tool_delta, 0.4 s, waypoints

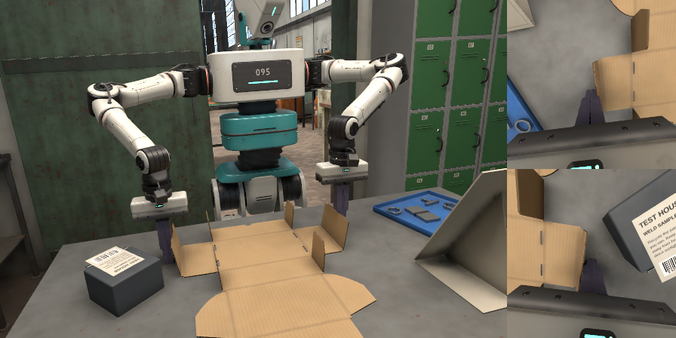R -243 444 766, 1 100 0, -98 1 -21, 0. L 216 412 863, -1 100 0, -98 -1 -21, 0. Base. Camera 460, -2 28 96, 100 6 0

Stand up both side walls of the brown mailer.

R501516500500500500501 L501478523499502500505 B500500500
